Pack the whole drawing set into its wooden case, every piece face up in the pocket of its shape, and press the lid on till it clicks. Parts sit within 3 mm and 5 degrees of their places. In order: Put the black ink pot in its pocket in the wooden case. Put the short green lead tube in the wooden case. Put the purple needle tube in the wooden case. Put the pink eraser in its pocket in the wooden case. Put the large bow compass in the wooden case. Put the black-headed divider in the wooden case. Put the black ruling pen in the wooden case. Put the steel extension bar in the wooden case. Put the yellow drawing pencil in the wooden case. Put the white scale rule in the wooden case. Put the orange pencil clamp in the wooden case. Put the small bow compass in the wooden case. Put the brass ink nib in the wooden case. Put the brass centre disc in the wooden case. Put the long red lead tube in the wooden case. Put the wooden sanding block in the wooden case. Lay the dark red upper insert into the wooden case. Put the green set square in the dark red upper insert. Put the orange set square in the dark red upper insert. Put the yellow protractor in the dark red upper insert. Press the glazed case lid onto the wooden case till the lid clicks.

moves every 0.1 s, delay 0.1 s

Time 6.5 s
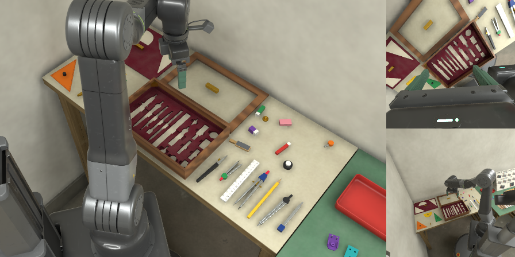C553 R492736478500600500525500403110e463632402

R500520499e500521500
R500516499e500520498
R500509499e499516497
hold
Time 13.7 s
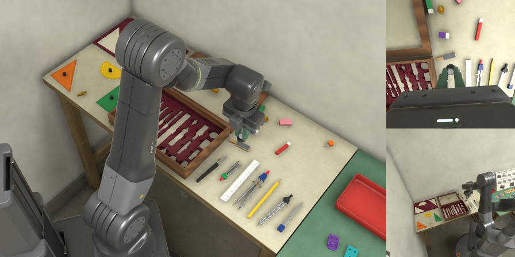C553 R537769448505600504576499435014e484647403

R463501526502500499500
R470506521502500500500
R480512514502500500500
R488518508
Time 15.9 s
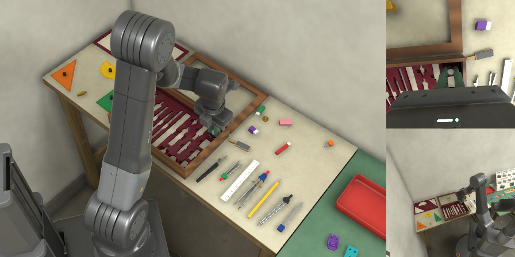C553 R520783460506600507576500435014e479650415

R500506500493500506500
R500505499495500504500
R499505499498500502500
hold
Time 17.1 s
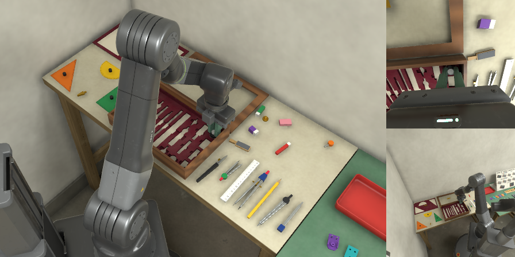C553 R520783460500600500576500435014e481652418

R500505499
hold
hold
R500503499
R500501499
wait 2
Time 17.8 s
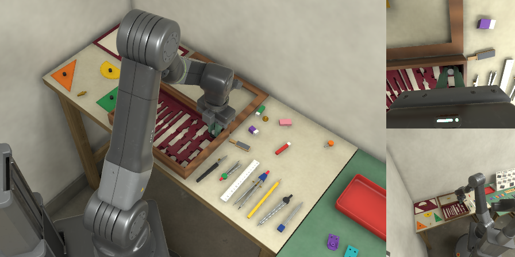C553 R520784460500600500576500435014e481652418

hold
R501501500
R501502500
R500503499
R500504499
R500505499
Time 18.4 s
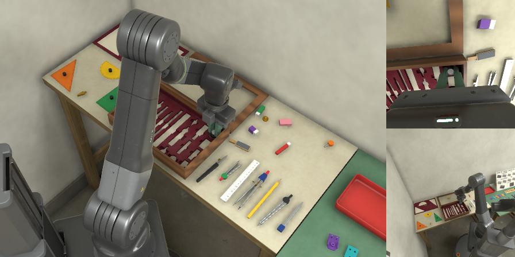C553 R520784460500600499576500435014e481652418

R500506499
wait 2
R500501499503500499500
R500498499505500497500
R500497499506500495500
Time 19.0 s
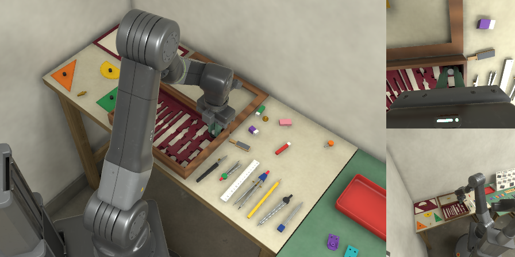C553 R520784460501600501576500435014e481652418

R499497499506500494500
R499500499505500496500
R499501498
hold
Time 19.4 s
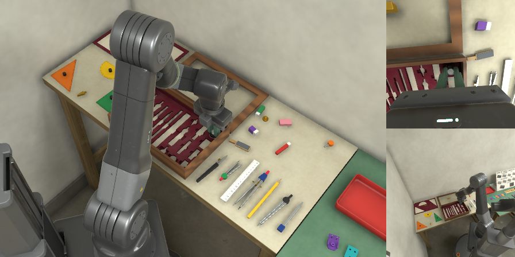C553 R520783460508599509576500435014e479650415

R499501499
R500501499498500501500
R500502499497500503500
R500503499495500505500
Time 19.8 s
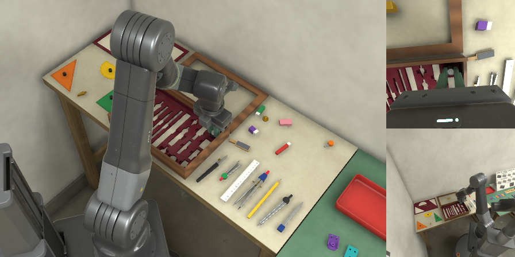C553 R520784460507599508576500435014e479650415

R500503500493500506500
R500502500495500504500
hold
R500501499500500500500
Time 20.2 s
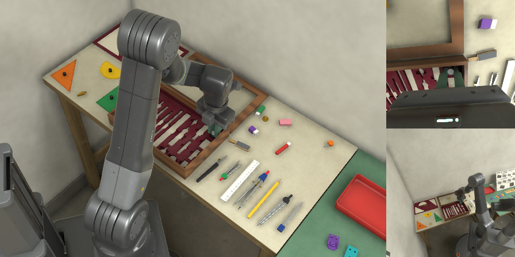C553 R520785460500600500576500435014e482653419

hold
R500501499500500500510
R500501499500500500505
hold
hold
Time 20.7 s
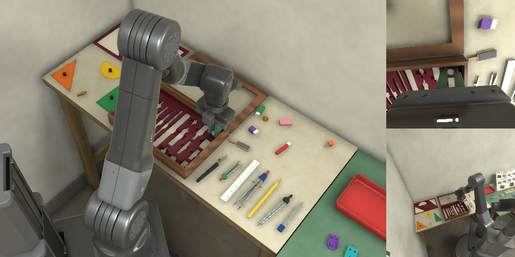C553 R520785460500600500576500435018e482653419

hold
hold
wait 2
R500492499
R500485499
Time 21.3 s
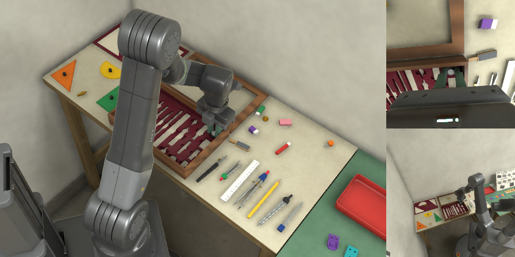C553 R520785461500600500576500435019e482653419

R500480499
R501479499500499500500
R503481501500496500500
R506484503500493500537
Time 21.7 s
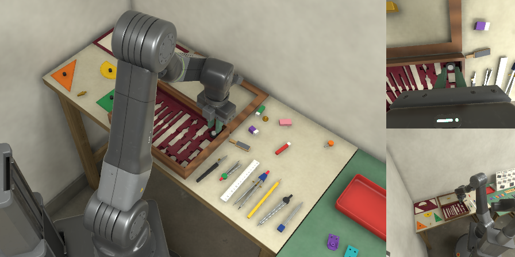C553 R520777460500600500576500435019e479650414

R512489507500485500500
R518493512500477500500
R524498515500471500500
R528501517500466500500
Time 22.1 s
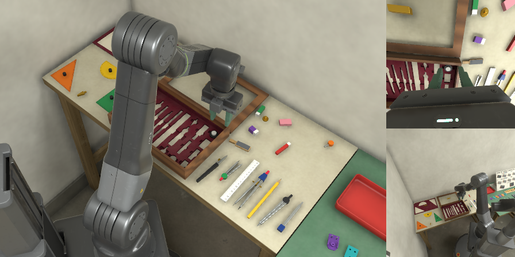C553 R526772464500600500589500454049e481650414

R530504519500463500500
R530505519500462500500
R530507519500462500500
R530508519501463500500
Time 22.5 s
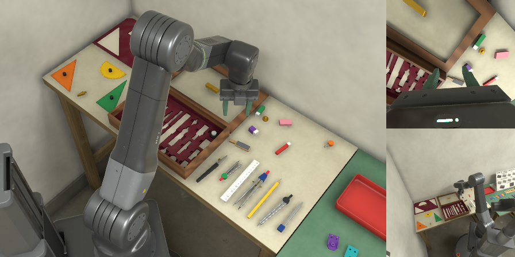C553 R539774472500600500600500507056e489656421

R530509519501463500500
R529510518500464500500
R525510516500468500500
R520509513501474500500
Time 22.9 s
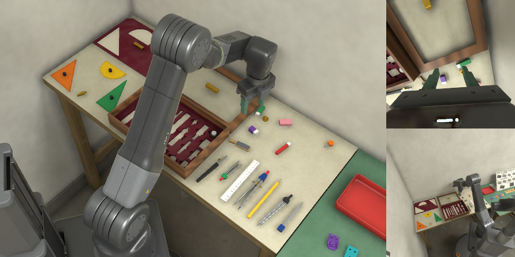C553 R552778481499600499580501560056e498665430

R513507508501482499500
R508506504501489499500
R503504502
R501502500500499500500
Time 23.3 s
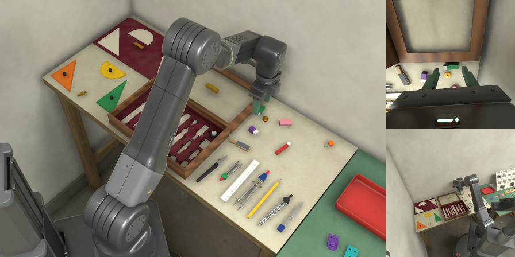C553 R559782485500600500559500581056e502671434

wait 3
R499499499
hold
R498499499
hold
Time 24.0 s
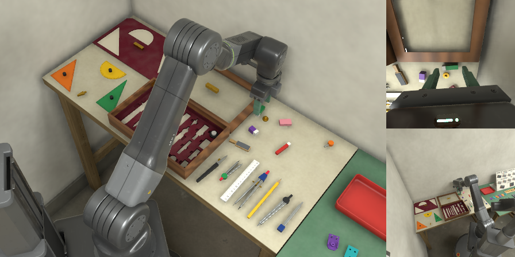C553 R559783486500600500558500581056e503671434

hold
hold
R499505498
R499511498500499500500
R499511499
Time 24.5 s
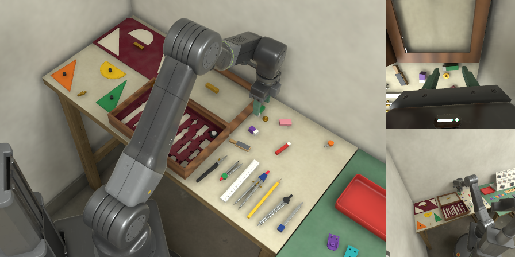C553 R559784486500600500558500581056e503672434

R499508500
hold
hold
R500499499500500500460
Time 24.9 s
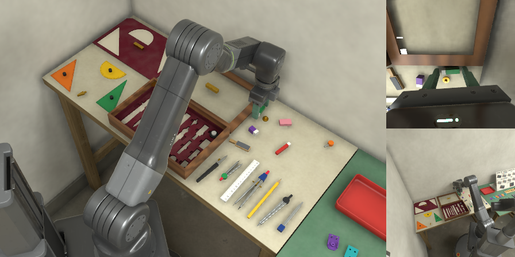C553 R559788486500600500558500582056e504673436

R500499499500500500460
R499499499500500500460
hold
hold
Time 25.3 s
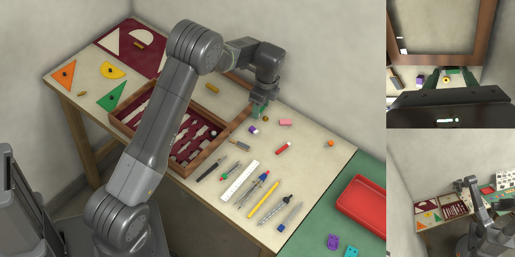C553 R559788486500600500558501582050e504674436

R500499499501500500460
R500499499501500500490
R500499499500500500490
R499499499500500500490
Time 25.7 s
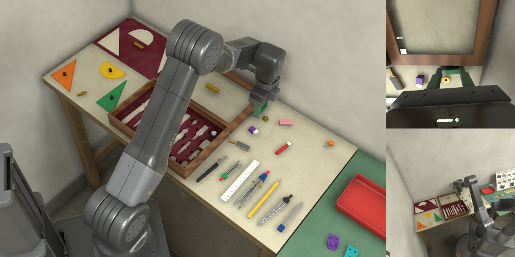C553 R559788486500600500558500582043e504673436

hold
hold
hold
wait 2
R498493497500504500500
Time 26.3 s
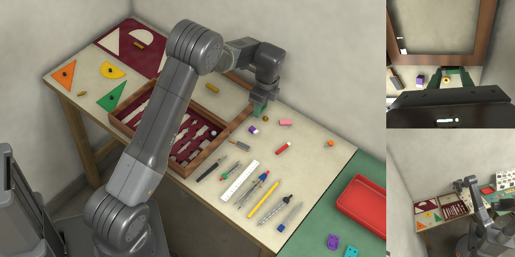C553 R559788486500600500558500582043e504673436

R495486495500508500500
R491482492500514500500
R487483489500521500500
R483484486501528500500
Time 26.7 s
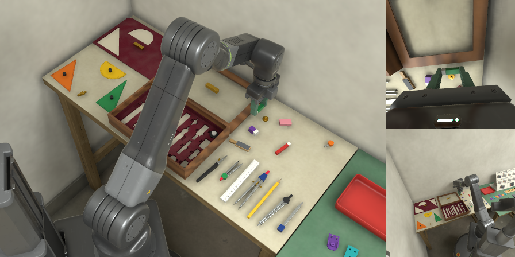C553 R556782483500600500571500571043e502670433

R480485484501533501500
R478486483501535501500
R479488483501535500500
R479489483501536500500
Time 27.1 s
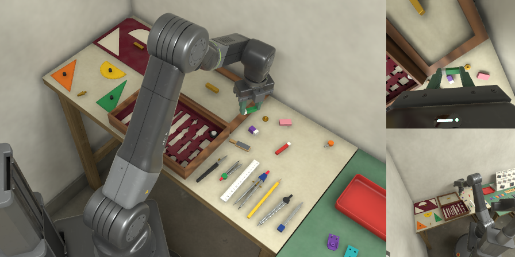C553 R547776477499600502596500528043e495661426

R479490483501536500500
R479491482500536500500
R479492483501536500500
R479492483501536500500
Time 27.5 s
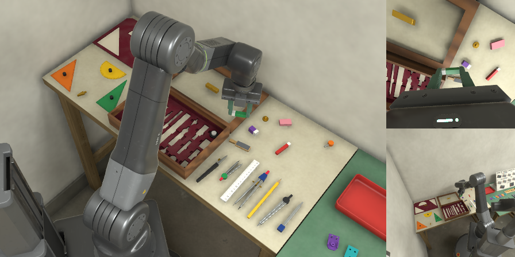C553 R538772469501600503596500473043e488654418

R479493482501536500500
R479494482501535500500
R480494482501535499500
R480495482500536499500
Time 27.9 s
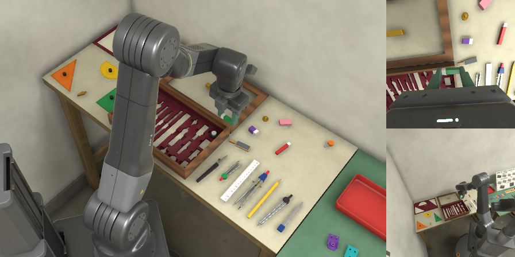C553 R529770462504600504568500427043e481649411

R479496482500536499500
R479497482501536499500
R479498482501536499500
R480500482500536499500
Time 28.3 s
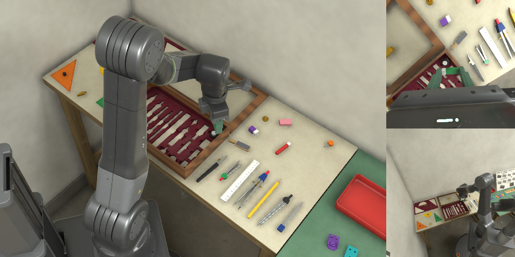C553 R520768454507600502519500402043e474645404

R480502482500536499500
R480504482500536499500
R480507482499534499500
R482511484499530499500
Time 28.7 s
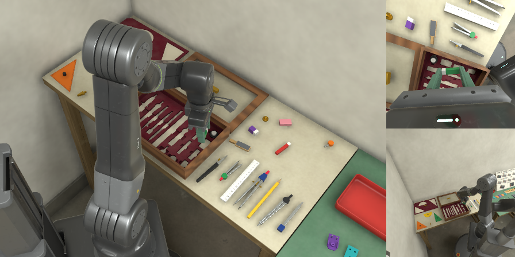C553 R511770447508600497465500406043e469643399

R485515487500525499500
R490518491500517500500
R495519495500510500500
R498518497500505500500
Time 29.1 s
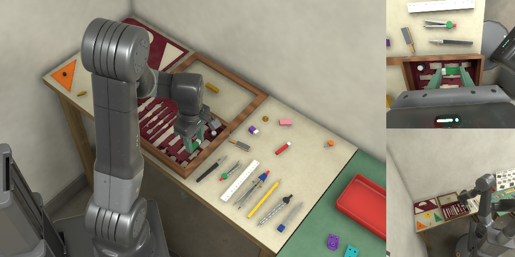C553 R505777442508600494437500422043e468643401

R499516499
R500511499
R500507499
hold
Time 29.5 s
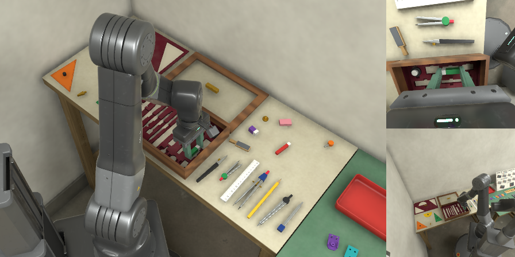C553 R505783442507600493435500424043e470646408

hold
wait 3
R501500500
hold
hold
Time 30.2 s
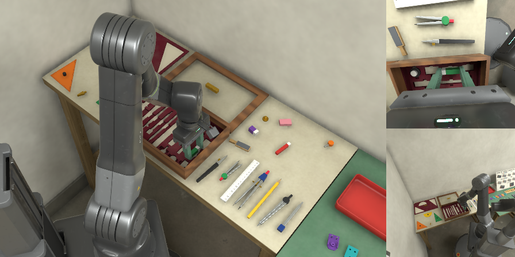C553 R505784442507600493435500424043e471646409

hold
R500501499
R500502499
R499502500
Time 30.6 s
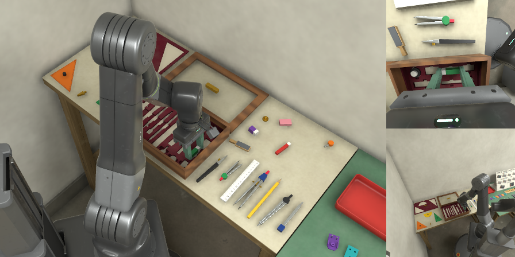C553 R505784442507600493435500424043e471646409

R499502500
hold
R500501500501500501500
R500503499504500504500
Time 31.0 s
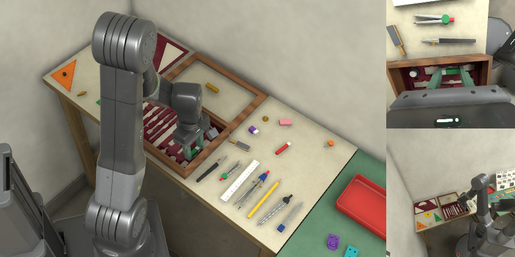C553 R505785442507600494435500424043e471647410

R500505499506500507500
R500503499505501506500
hold
R500500499500500500500
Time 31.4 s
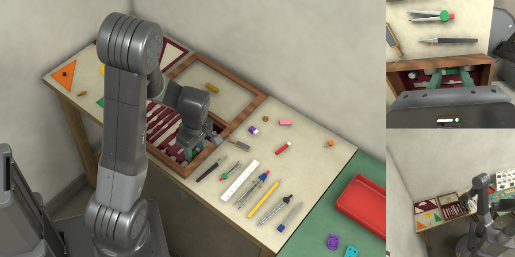C553 R505786442500600501434500425043e474647409

hold
R500500499500500500510
R500500499500500500505
hold
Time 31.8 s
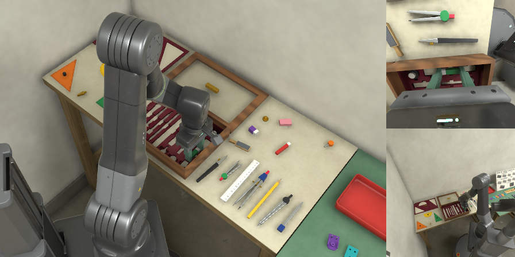C553 R505786442500600500435500424043e474647409

hold
hold
hold
hold
hold
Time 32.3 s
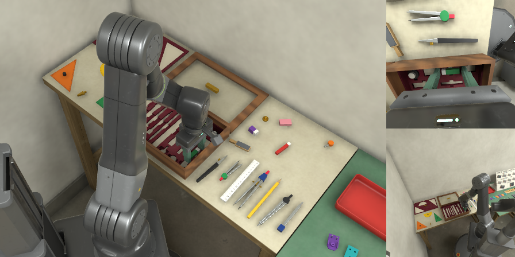C553 R505786442500600500435500424050e474647409

hold
hold
R500487500
R502475500
R508470503500501500500
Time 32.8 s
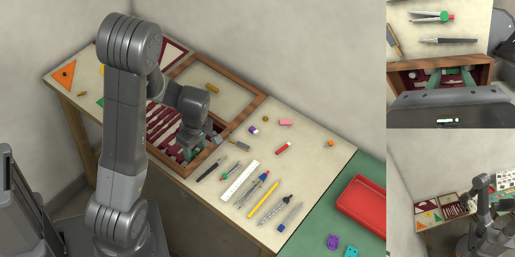C553 R505784442500600500435500424048e473646407

R517471508500502500480
R529478514500503500500
R538487518500504500500
R546496522500504500500
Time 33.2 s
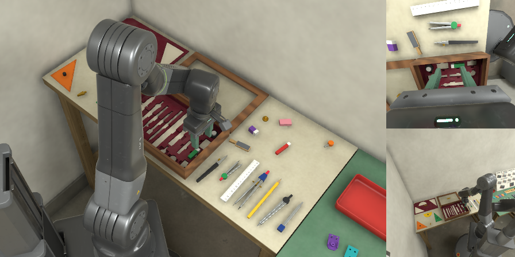C553 R512772446500600500433500426048e472644400

R551501525500505500500
R553506526500505499500
R551510525500505499500
R544514521500505499500
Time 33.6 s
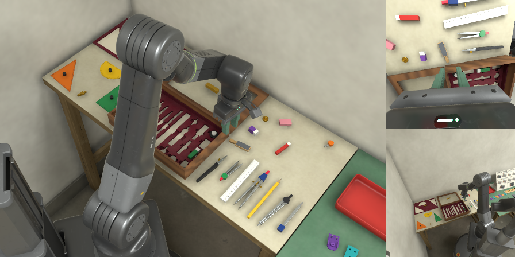C553 R534772456500600500427500431028e485650411

R536515517500504499500
R524514511
R514513506501501500500
R506509502
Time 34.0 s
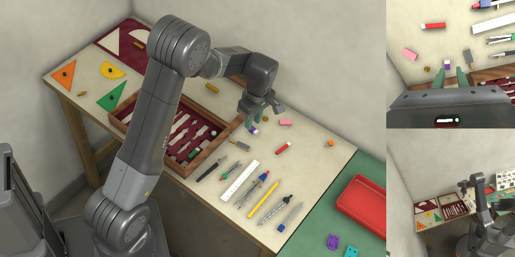C553 R550779464500600499424499435028e496659421

R501505500
R498502499500500499500
hold
hold
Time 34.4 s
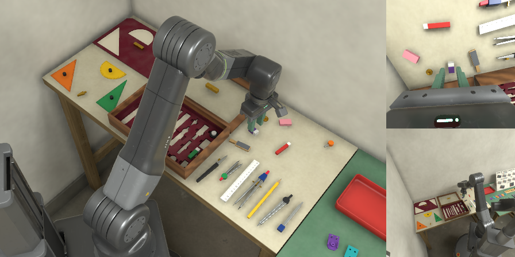C553 R552782465500600500423500436028e498661423

hold
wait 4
R499505498
R499512498500501500500
R499512498
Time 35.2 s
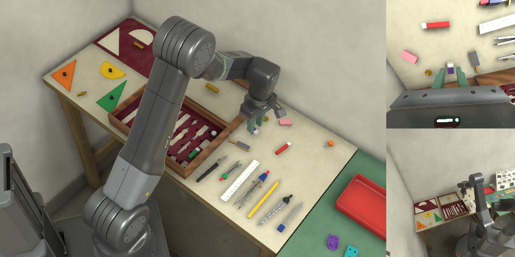C553 R552784465500600500423500436028e499661423

R500508499
R500504499
hold
hold
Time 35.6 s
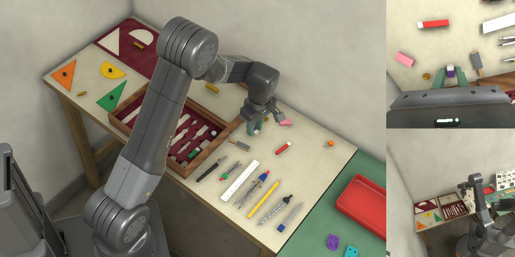C553 R552787465500600500423500437028e500663425

R499499499501500500472
hold
R499499499500500500500
hold
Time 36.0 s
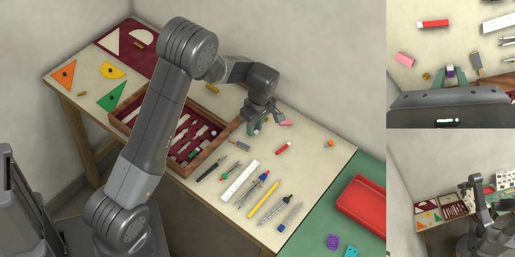C553 R552787465500600500423500437027e500663425

hold
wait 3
R498491498500499500500
R496483497500496500500
R490476493501491500500
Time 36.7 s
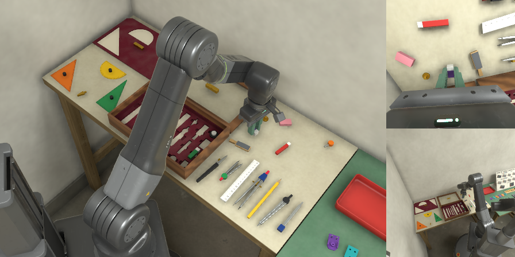C553 R552786465500600500423500436015e499662424

R483474489501485501500
R473473484501477501500
R467474480501471502500
R463476478500467502500
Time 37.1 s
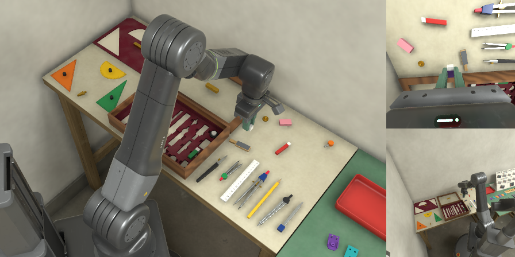C553 R544776461499600501440501420015e492654416

R461481477500465502500
R460487476500464503500
R460492476500464503500
R461497476500464503500
